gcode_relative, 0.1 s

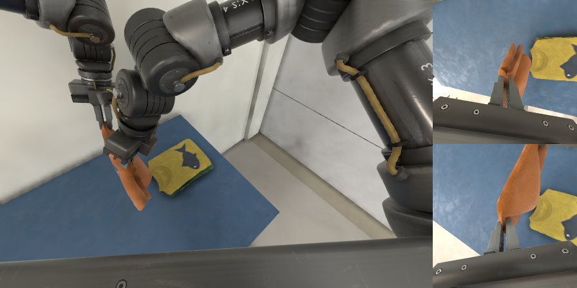R 342 208 1104, -8 50 -86, 92 -29 -26, 7. L 472 306 1103, -36 19 -91, 25 -92 -29, 7. Base. Head -3 53. Camera 125 -3 1445, 61 -3 -80, -5 -100 0

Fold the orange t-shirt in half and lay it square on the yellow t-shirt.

T1 G91 G1 X-0.6 Y1.4 Z-0.3 A0.7 B-0.5 C1.8 S6.5
T2 G91 G1 X-0.9 Y1.2 Z-0.3 A0.0 B0.6 C-0.6 S6.4
